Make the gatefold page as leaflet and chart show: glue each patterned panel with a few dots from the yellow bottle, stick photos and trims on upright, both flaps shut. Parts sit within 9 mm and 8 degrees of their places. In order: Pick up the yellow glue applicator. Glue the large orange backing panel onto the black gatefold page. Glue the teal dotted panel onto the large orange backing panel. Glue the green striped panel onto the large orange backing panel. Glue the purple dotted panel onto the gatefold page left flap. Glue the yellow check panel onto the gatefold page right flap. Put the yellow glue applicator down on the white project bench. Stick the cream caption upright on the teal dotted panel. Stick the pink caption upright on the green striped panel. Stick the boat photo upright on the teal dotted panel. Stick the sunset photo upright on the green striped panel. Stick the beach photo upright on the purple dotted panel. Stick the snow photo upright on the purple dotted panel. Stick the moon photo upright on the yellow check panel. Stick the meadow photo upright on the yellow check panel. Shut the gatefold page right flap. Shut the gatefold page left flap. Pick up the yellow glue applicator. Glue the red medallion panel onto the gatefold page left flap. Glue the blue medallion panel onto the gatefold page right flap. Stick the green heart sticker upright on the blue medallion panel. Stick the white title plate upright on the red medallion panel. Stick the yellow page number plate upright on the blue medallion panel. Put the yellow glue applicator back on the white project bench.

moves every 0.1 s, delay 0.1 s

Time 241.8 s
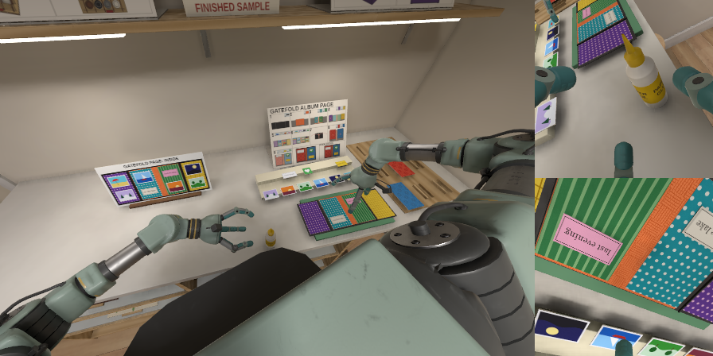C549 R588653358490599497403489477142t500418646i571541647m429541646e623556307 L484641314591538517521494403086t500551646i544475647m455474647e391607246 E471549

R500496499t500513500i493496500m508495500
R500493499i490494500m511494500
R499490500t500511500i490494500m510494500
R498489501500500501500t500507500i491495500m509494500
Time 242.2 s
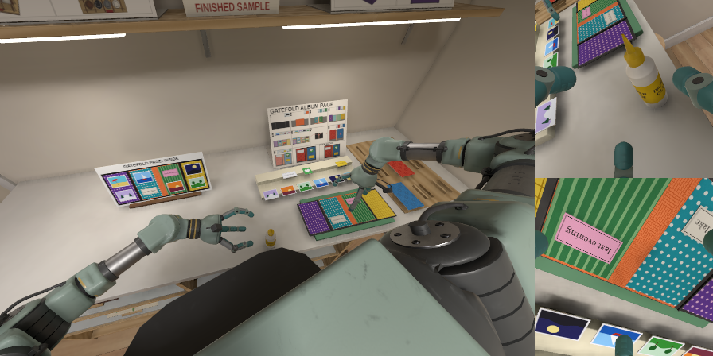C549 R588651358490599497403489477124t500431647i561536647m439535647e623555307 L484641314591538517521493403086t500551646i544475647m455474647e391607246 E471549

R497489504500500502500t500505500i491494500m510494500
R497489507499500503500t500505500i490494500m510494500
R495491510499499504500t500505500i491495500m510495500
R494493512498499506500t500506500i490495500m510494500
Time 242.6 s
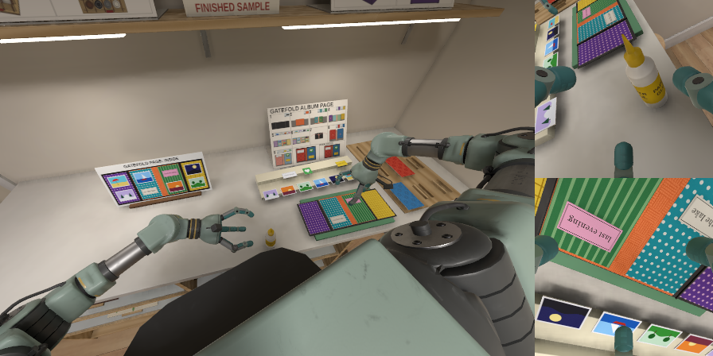C549 R587648361486599496404486477103t500437647i551529647m450529647e623555307 L484641315591538517521494403086t500551646i544475647m455474647e391607246 E471549

R493495514498499507500t500507500i490494500m510494500
R492496515498499508500t500508500i490494500m510494500
R491497516498499508500t500509500i490494500m510494500
R491498516498499508500t500509500i490494500m510494500
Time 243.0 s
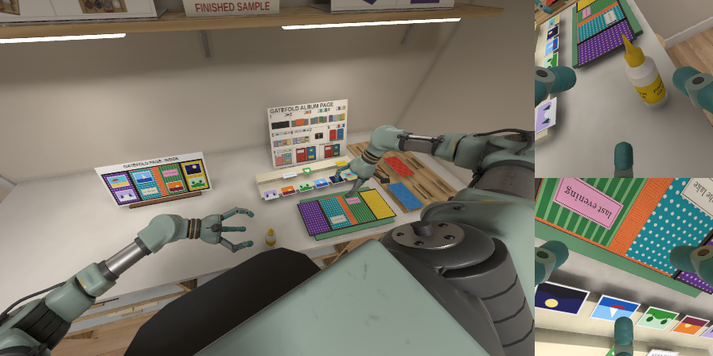C549 R584647367477597493406476476079t500446647i539523647m462522647e620559310 L484641314591538517521494403086t500551646i544475647m455474647e391607246 E471549

R491499517499499507500t500508500i489494500m510494500
R492500517499499507500t500511500i495497500m505497500e486514515
R492501516499499507500t500512500i495497500m504498500
R492501516498499508500t500512500
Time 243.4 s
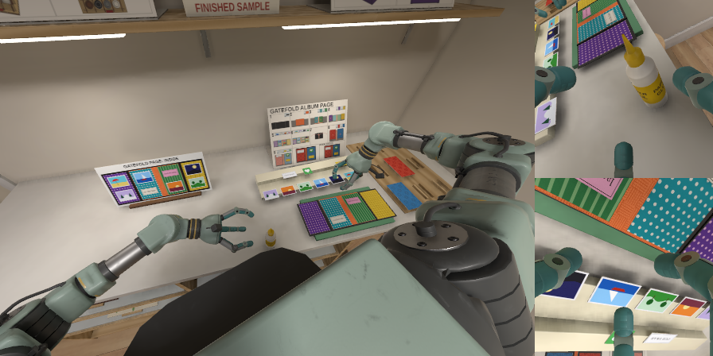C549 R581647373468594491409467476058t500459647i531518647m470517647e616564315 L484641314591538517521494403086t500551646i544475647m455474647e391607246 E471549

R492502515498499507500t500503499i493496498m506497498
R493502514498499507500t500509497i486492495m514492495
R493503513499500506500t500503500i501500500m499500500
R494504512499500505500i504502501m496502501
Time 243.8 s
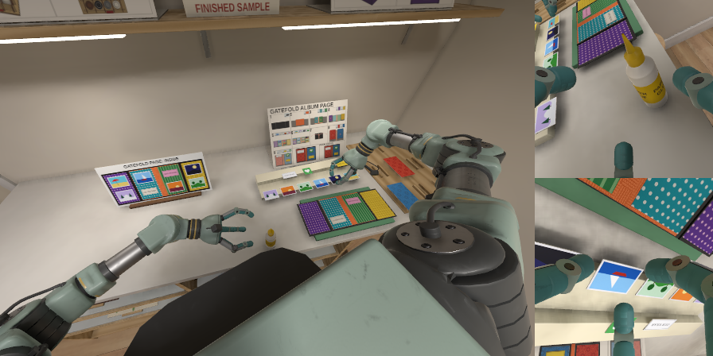C549 R578649380459590488413457476040t500468646i523513645m477513645e610570320 L484641314591538517521493403086t500551646i544475647m455474647e391608246 E471549

R494504510500500504500
R495505508500499503500i503502501m497502501
R496506506500499503500
R497507503
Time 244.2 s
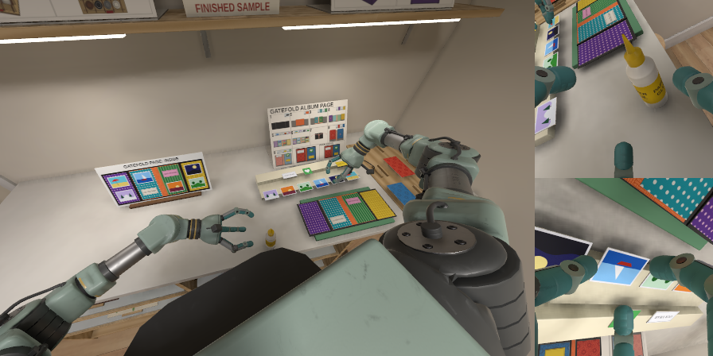C549 R576651383455588487415453475049t500467647i528516647m472516646e605575324 L484641314591538517521494403086t500551646i544475647m455474647e391608246 E471549

R498506501
R499506500
R499505499
R499504499
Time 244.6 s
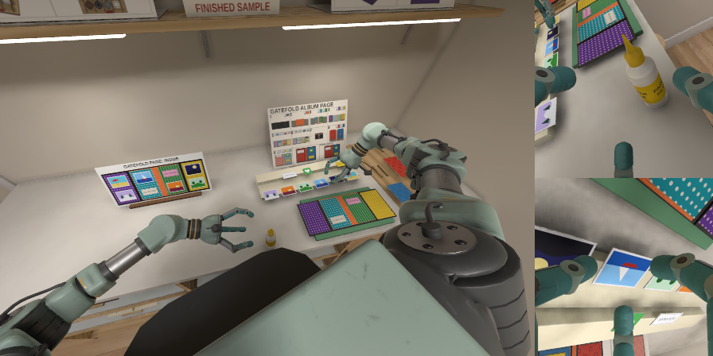C549 R576654384454588487415453475049t500467647i528516647m472516646e602577325 L484641314591538517521494403086t500551646i544475647m455474647e391608246 E471549

R500502499
hold
hold
hold
R493504495
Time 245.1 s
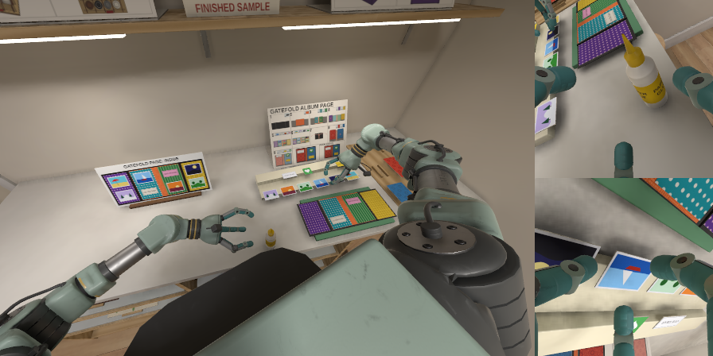C549 R576655384455588487415453475049t500467647i528516647m472516646e602578325 L484641314591538517521494403086t500551646i544475647m455474647e391608246 E471549

R487510493
R485513492
R487512494
R489510495
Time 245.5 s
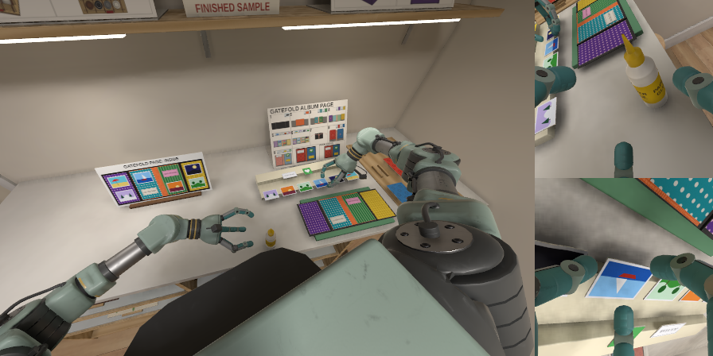C549 R572660382455588487415453475049t500468647i528516647m472516646e601580325 L484641314591538517521494403086t500551646i544475647m455474647e391608246 E471549

R490509495
R491506496
R492504496t500501500i498499500m502499500
R495500497t500504499i495497499m504498499
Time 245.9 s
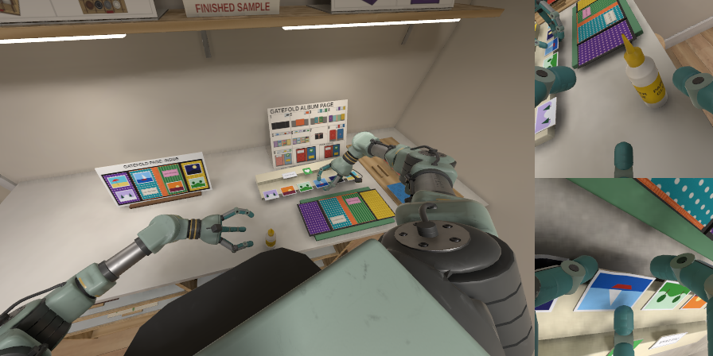C549 R569663381455588487415453475048t500468647i528516647m472516646e601581325 L484641314591538517521494403086t500551646i544475647m455474647e391608246 E471549

R499497498t500506498i494497498m506497498
R500496498500500500500i494497498m506497498
R500495499t500505499m504498499
R500495499t500504499i497498499m503498499
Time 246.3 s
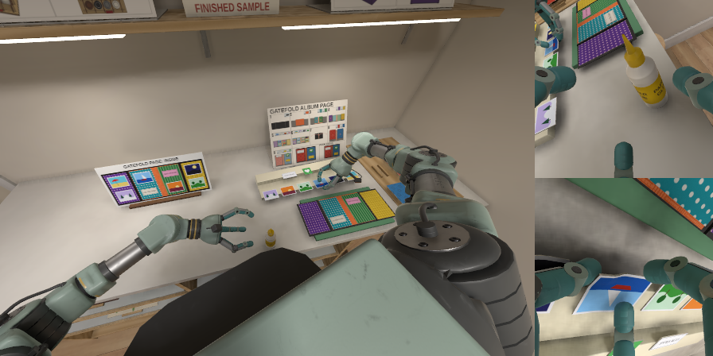C549 R569662381455588487415453476036t500472645i521513645m478513645e601581324 L484641314591538517521494403086t500551646i544475647m455474647e391608246 E471549

R500495499t500503500i499499500m501499500
R500495499t500503500i498499500m502499500
R500495500m501499500
Rt500503500i498499500m502499500
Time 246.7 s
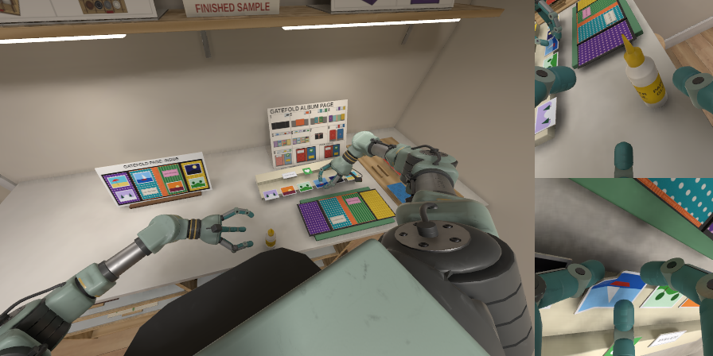C549 R569661382455588487415453476031t500475646i519511645m480512645e601580325 L484641314591538517521494403086t500551646i544475647m455474647e391608246 E471549

R500496500
Rt500503500i498499500m502499500
R500497500
R501498500t500503499i498498500m502499500
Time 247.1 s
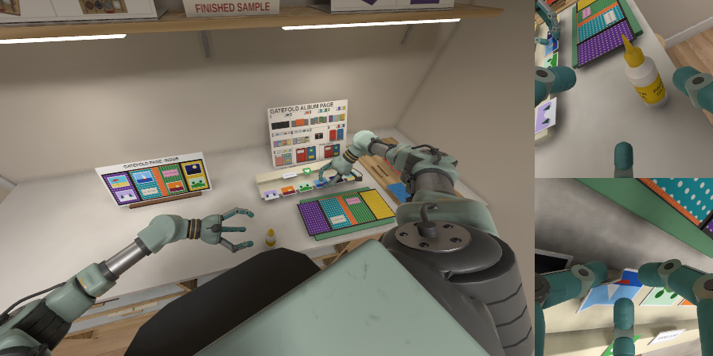C549 R569661382455588487415453476027t500477646i518511645m482511644e601580325 L484641314591538517521494403086t500551646i544475647m455474647e391608246 E471549

R502498501t500503499i498499500m502499500
R502499501t500503499i498498499m503498499
R503499501i498499500m502499500
R503499501t500502500m502499500
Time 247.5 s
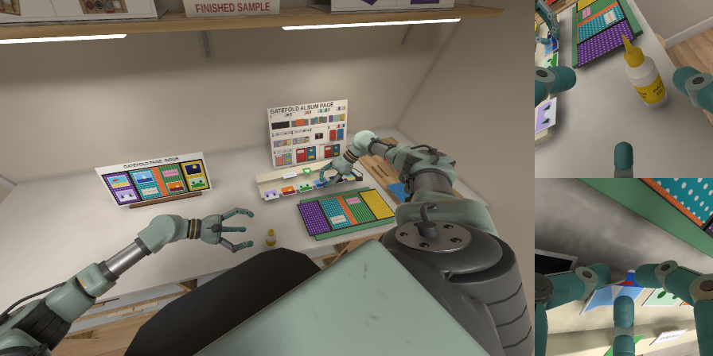C549 R570661383455588487415453476021t500481645i516509644m484509644e600581325 L484641314591538517521494403086t500551646i544475647m455474647e391608246 E471549

R503500499t500502500i498499500m502499500
Rt500502499i497499499m502499499
Rt500501500i499500500m501500500
Rm499500501
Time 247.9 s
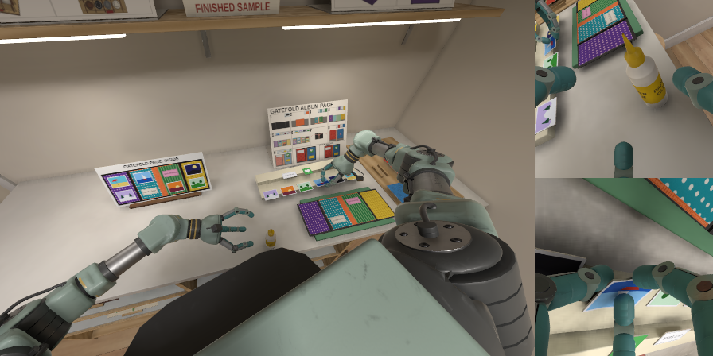C549 R571662383455588487415453476018t500482644i514508644m486508644e600581325 L484641314591538517521494403086t500551646i544475647m455474647e391608246 E471549

R499497498i501500501
R499492498
R499485499
R500475499i499500500m501500500
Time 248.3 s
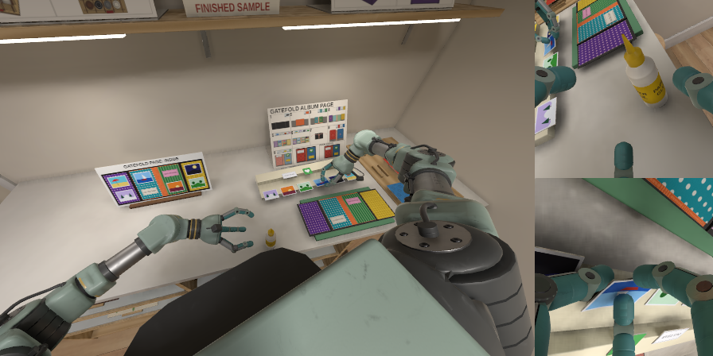C549 R571660383455588487415453476019t500482645i515509645m485509645e601580325 L484641314591538517521493403086t500551646i544475647m455474647e391608246 E471549

R500468498e510481499
R500463498
R500464498t500501500i499499499m501499499
R500475498t500502500i498499499m502499499
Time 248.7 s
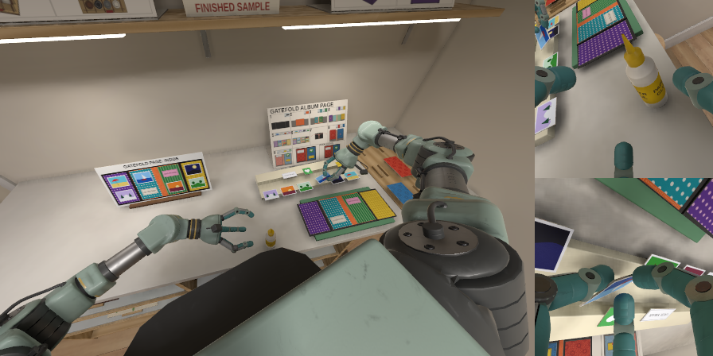C549 R571647383455588487415453475017t500483645i514508645m486508645e606572324 L484641314591538517521494403086t500551646i544475647m455474647e391607246 E471549

Rt500502500i498498499m503498499
Rt500502499i497498499
Rt500501500i498499500
R499498498t500500501i501500501m499500501
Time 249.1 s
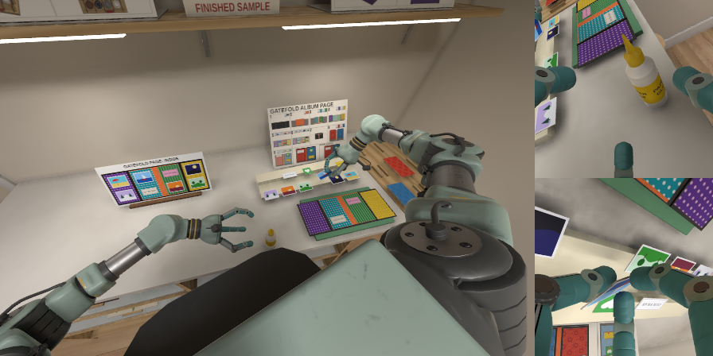C549 R571645383455588487415453476012t500485644i512507644m488507644e606571323 L484641314591538517521493403086t500551646i544475647m455474647e391607246 E471549

Ri501501501
R500496496t500501500i499499500m501500500
R500487490500501501500t500505498i495497498m505497498
R501477479499501503500i495497497m506497497
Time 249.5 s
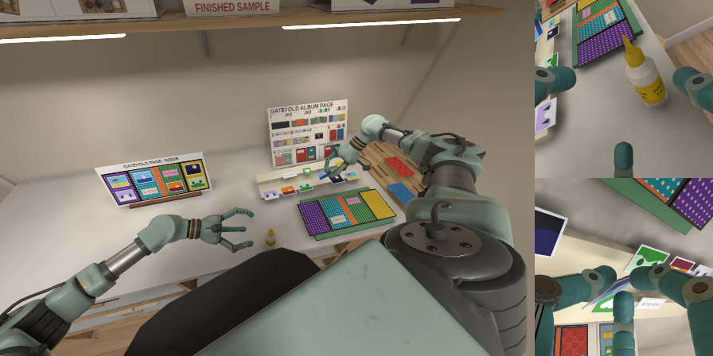C549 R571643381454588487415452476008t500487645i510506644m490506644e608570322 L484641314591538517521493403086t500551646i544475647m455474647e391607246 E471549

R503478458498502506500t500505498i494497497m506497497
R505488439498503509500
R505501429497503511500t500504498i495497498m504497498
R505510433497503511500t500506498i494496497m506496497
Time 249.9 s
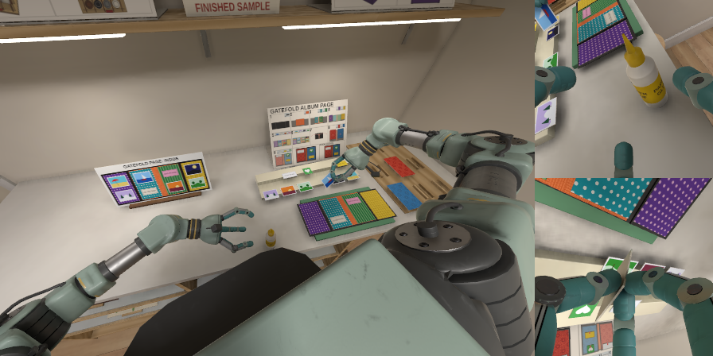C549 R572639364446583487419445480002t500489644i507504642m493504642e621559310 L484641314591538517521494403086t500551646i544475647m455474647e391607246 E471549

R503519451t500507497i492495496m508495496
R502523471499501504500t500508496i491494494m509495494
R500517488t500508495m509494494
Rt500510495i489493493m511494493
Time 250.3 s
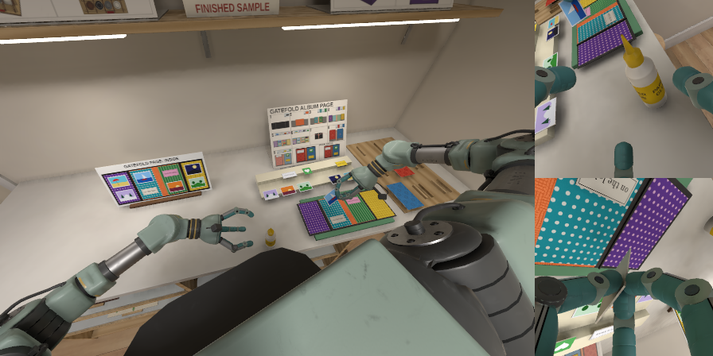C549 R573647351440579486423439482000t500490644i506504642m494504642e624555306 L483641315591538517521493403086t500551646i544475647m455474647e391608247 E471549

Rt500510495
Ri488493493m511493493
Rt500511495i488493492m512493493
R499500497t500510495i489493493m510494493
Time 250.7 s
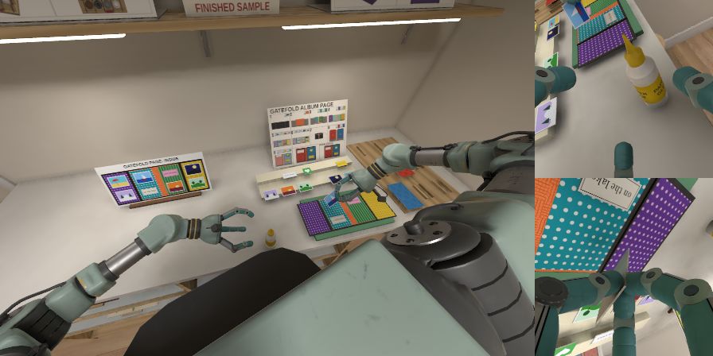C549 R573647351440579486423439482000t500491644i506504643m494504642e624556306 L484641314591538517521494403086t500551646i544475647m455474647e391607246 E471549

R499508497504502499500t500508496i492495495m508495495
R499516495507503497500t500506498i494496497m506496497
R500518495506503497500t500504498i495497498m504497498
R500516497503502497500t500503498i497498498m503498498
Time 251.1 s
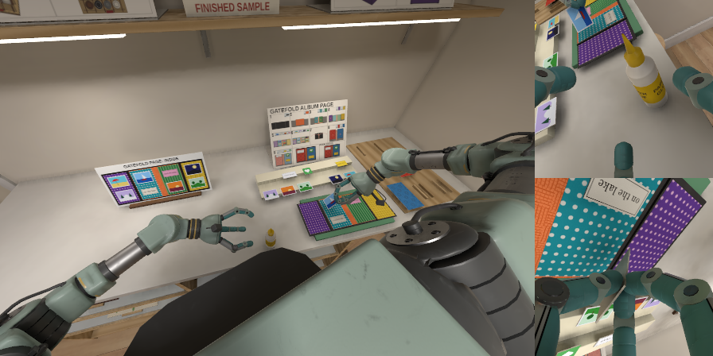C549 R573652350442581492421441481000t500491645i506504643m494504643e624556306 L484641314591538517521493403086t500551646i544475647m455474647e391607246 E471549

R502512498502501492500t500503498i497498498m502498498
R503509499504500485500t500503499i498498499m502499499
R502506500505500480500t500502499i498499499m501499499
R501506500506500478500m501499500
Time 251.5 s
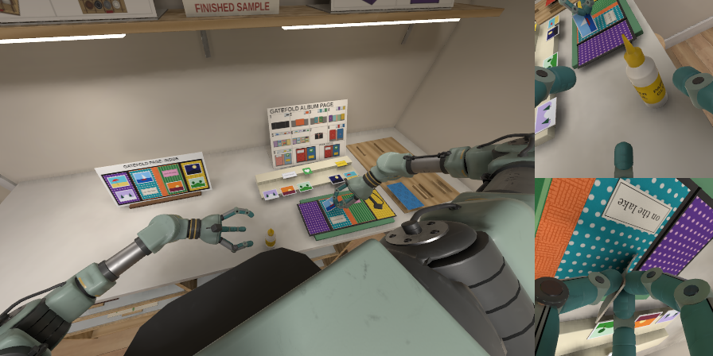C549 R574657350455589496413455479001t500490645i507504644m493504643e624556306 L484641314591538517521493403086t500551646i544475647m455474647e391607246 E471549

R501507499506500478500t500503499m502499500
R500509499506500478500
R499511499505500477500
R497511500505500478500i498498499
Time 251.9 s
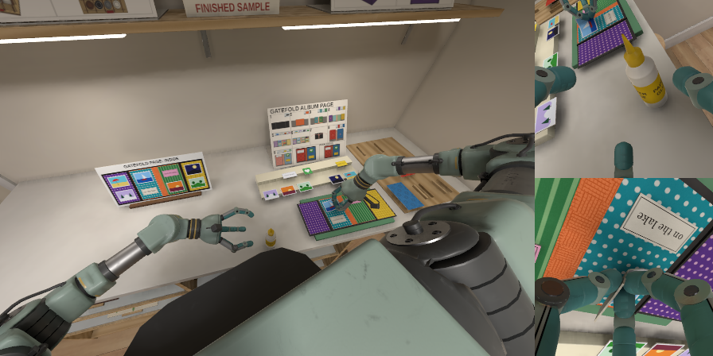C549 R575661350484599502404485477001t500490645i507505644m493504644e623558308 L484641315591538517521494403086t500551646i544475647m455474647e391607246 E471549

R498507500504500485500
R499503500m501499499
R499500499t500501500i499499500m500499500
Rt500499500i501500500m499500500
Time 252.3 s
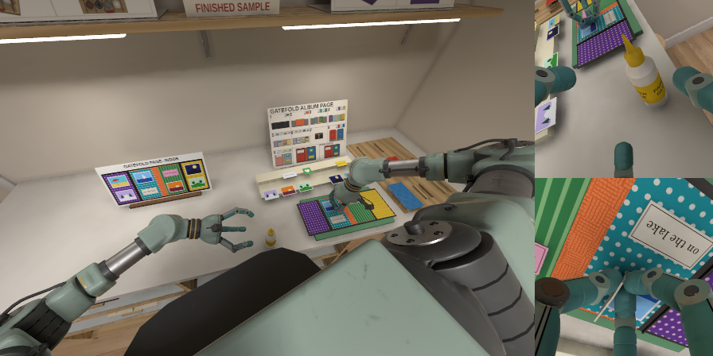C549 R575663350494600505403495476002t500489646i507505644m493505644e621562310 L484641315591538517521494403086t500551646i544475647m455474647e391608247 E471549

Rt500498500m498500500
hold
hold
hold
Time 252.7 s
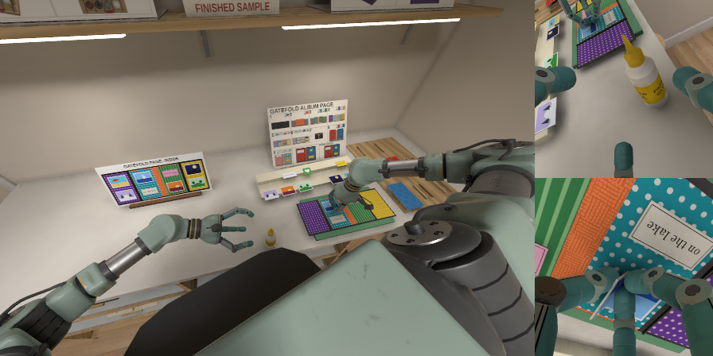C549 R574663350494600505403495476005t500487646i508505644m492505644e621562309 L484641315591538517521493403086t500551646i544475647m455474647e391607246 E471549

Rt500502499
hold
hold
R499499499497500496500
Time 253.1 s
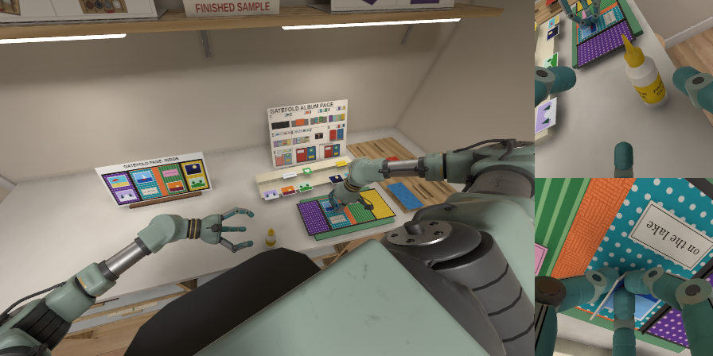C549 R574663350494600505403495476005t500487646i508505644m492505644e621562309 L484641315591538517521494403086t500551646i544475647m455474647e391607246 E471549

R498499500493500492500t500502499i500500499
R498500500490500489500
R498500501489500489500e482519518
R498501500493500492500t500502499
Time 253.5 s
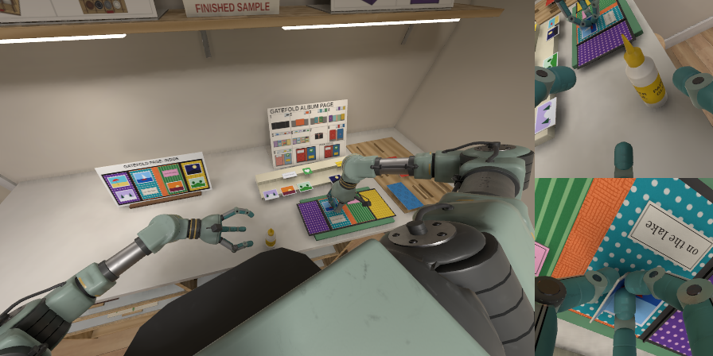C549 R574663350506600493403504476005t500487645i507506643m492506644e617568314 L484641315591538517521493403086t500551646i544475647m455474647e391607246 E471549

R499501500
hold
Rt500497500i505502501m495501501
Rt500485501i516508503m484507502
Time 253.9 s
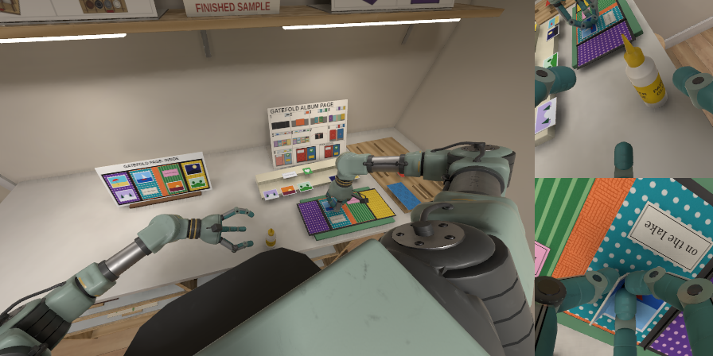C549 R574663351508599492403506476006t500487645i508506643m492506644e615569315 L484641315591538517521494403086t500551646i544475647m455474647e391607247 E471549

Rt500479500i525513503m475512502
Rt500477500i519510503m472514503
Rt500481500i509505501m473516504
Rt500486499m476515504
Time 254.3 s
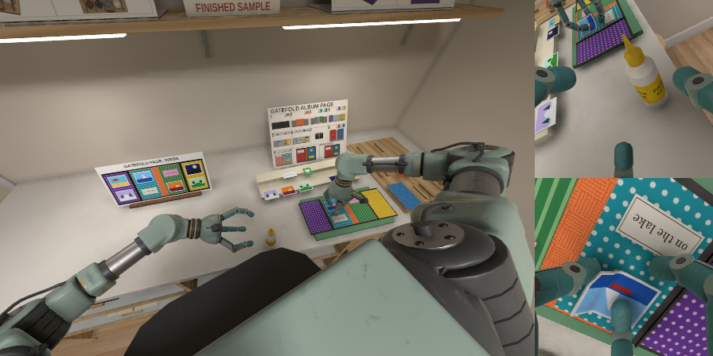C549 R574663351508599492403506476048t500465645i529517647m476512642e615569315 L484641315591538517521494403086t500551646i544475647m455474647e391607247 E471549

R502501498t500493500i498499499m487509504
R501502498499500499500t500507499i491495497m506499501
Rt500521497i480489492m520490496
R499502498t500529492i472484486m530483489
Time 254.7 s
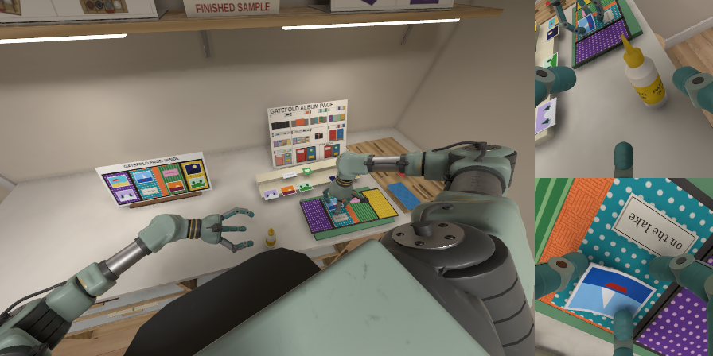C549 R574663351508599492403506476041t500468644i521512644m475514643e615569316 L484641315591538517521494403086t500551646i544475647m455474647e391607247 E471549

Rm526486489
R501498497t500510498i491495497m512492496
Rt500501502i502502505m499500504
R501497497t500499503i505504506m496502505
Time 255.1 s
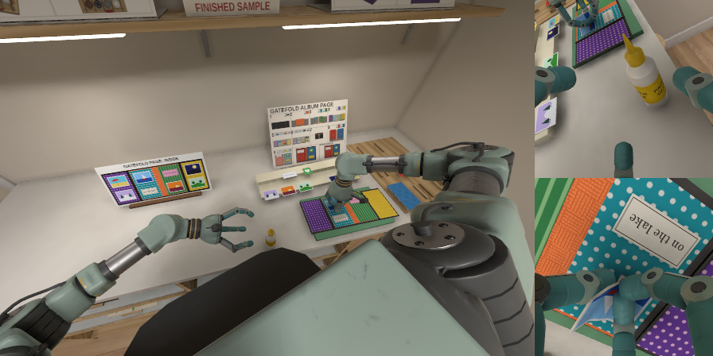C549 R574663350509599491403506476005t500483642i506502638m493504638e615569315 L484641314591538517521494403086t500551646i544475647m455474647e391607246 E471549

R501497497t500499502i505504505m496503505
R501497497t500502502i502501504m498501505
R501497497t500508498i493496498m506497499
R501497497t500516493i483491490m514492492
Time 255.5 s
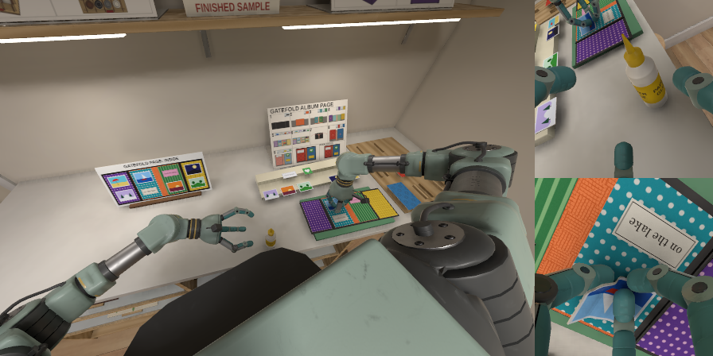C549 R575663350509599491403506476008t500484645i509505643m492505642e616568315 L484641314591538517521493403086t500551646i544475647m455474647e391607246 E471549

R501498497t500510496i489494494m509494495
R501498497t500503500i497498500m500500502
Rt500499502i501500502m496502504
Rt500498502i502501502m495503504
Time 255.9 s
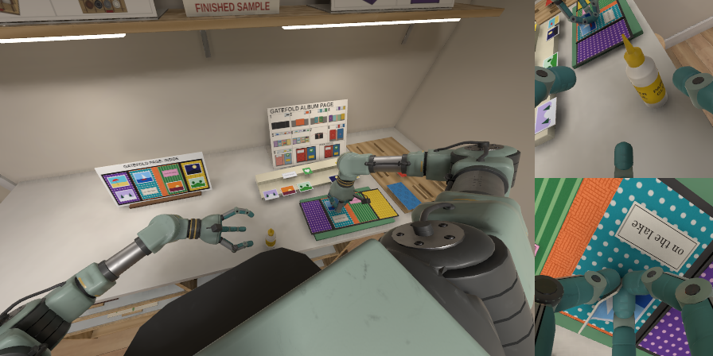C549 R575663349509599491403506476002t500487645i508504644m496503642e616568314 L484641314591538517521494403086t500551646i544475647m455474647e391607246 E471549

Rt500500501m496502503
Rt500501500i499500500
Rt500501500i500500501
Ri500501501m496502503
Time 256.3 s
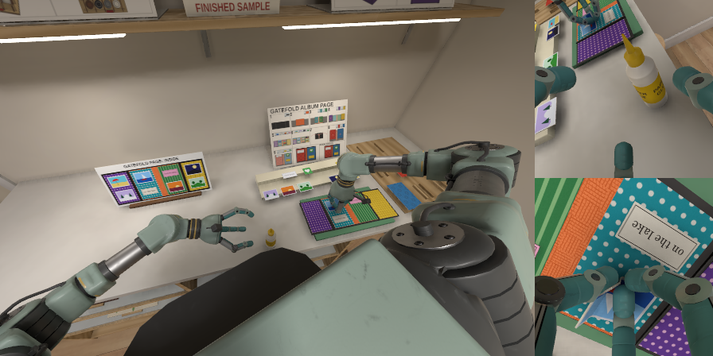C549 R575663349509599491403506476004t500486646i509505645m494503643e616568314 L484641314591538517521494403086t500551646i544475647m455474647e391607246 E471549

R499498499t500499500i501501501
R499493499m496503503
R499488499501500501500i501501500m495503502
R495488502505500505500t500498500i504502500m493504502
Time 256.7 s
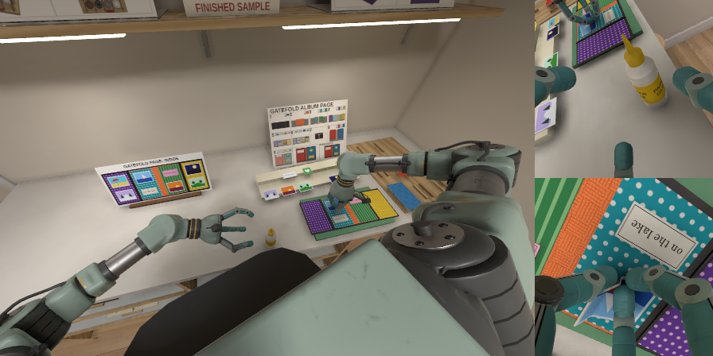C549 R575661349508599491403506476008t500485646i510505646m492505645e616567314 L484641314591538517521493403086t500551646i544475647m455474647e391607246 E471549

R491492506509500508500t500494501i508505501m490505502
R487497509508500507500t500491500i510506501m489506501
R486500509t500492500i509505501
R489503506
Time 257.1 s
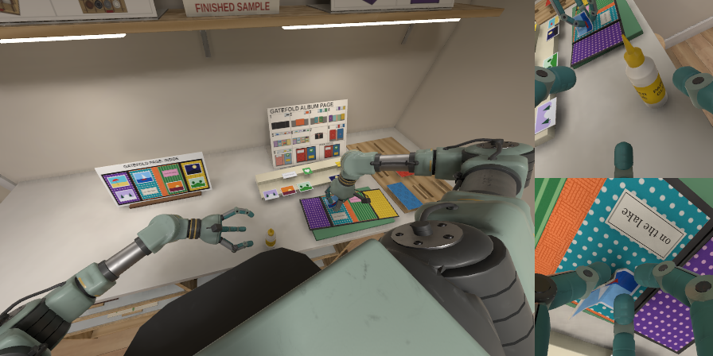C549 R571660353501600500403501476029t500476647i519511647m481511646e617566313 L484641315591538517521494403086t500551646i544475647m455474647e391607247 E471549

R495504503t500497500
R498505500
R499505499
R500506498t500501500
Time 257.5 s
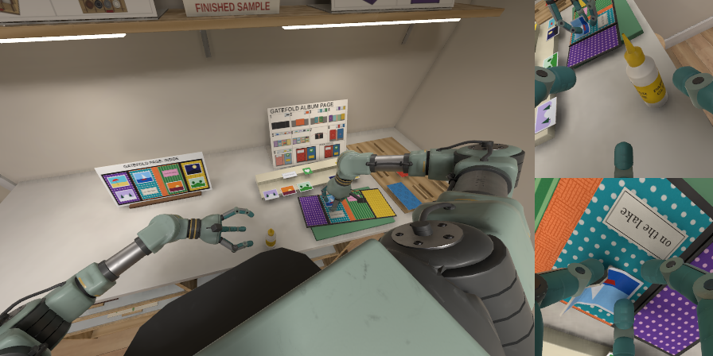C549 R570662354501600500403501476034t500473647i521512647m479512646e616567314 L484641314591538517521494403086t500551646i544475647m455474647e391607246 E471549

R500505498
R500503498t500502500
hold
R500495498t500503499
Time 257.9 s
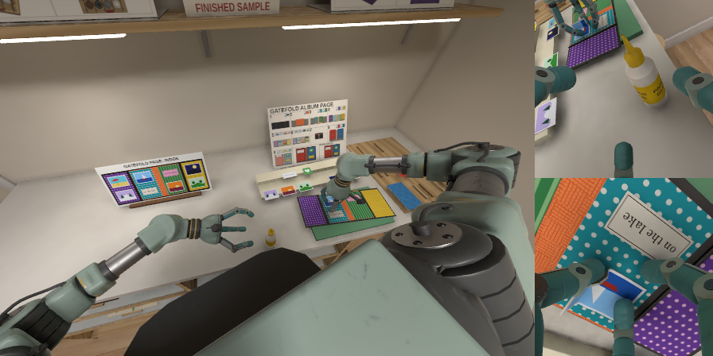C549 R570663354500600500403500477034t500474647i521512647m480512646e616568314 L484641315591538517521494403086t500551646i544475647m455474647e391607246 E471549

R500489498500500500500m499501501
R500479499m499501501
R500472499
R500468499t500501500
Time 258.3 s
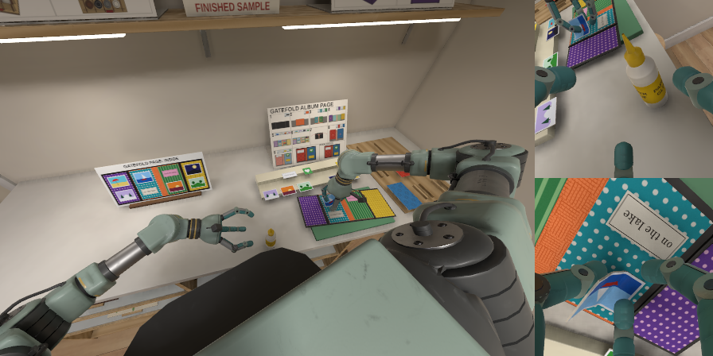C549 R570656353500600500403500477033t500476646i521512647m479513647e617565313 L484641314591538517521493403086t500551646i544475647m455474647e391607246 E471549

R500470498
R499480498
R499490499
hold
